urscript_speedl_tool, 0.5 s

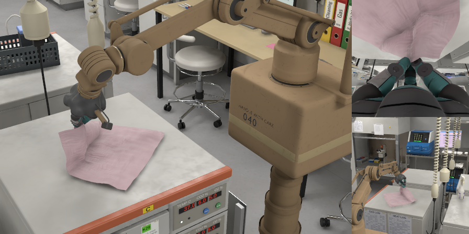R -262 676 1185, -33 87 36, -93 -25 -26, 0, tips 0 -11 120, 10 6 120, -4 3 117. Camera 1957, 0 49 87, 100 0 0

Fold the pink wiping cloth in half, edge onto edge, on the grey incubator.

speedl(in_tool([0.136, -0.078, 0.018, -0.17, -0.29, -0.02]), a=5)
rq_move(213)
set_thumb([0.000, 0.000, 0.000])
set_index([0.000, 0.000, 0.000])
set_middle([0.000, 0.000, 0.000])
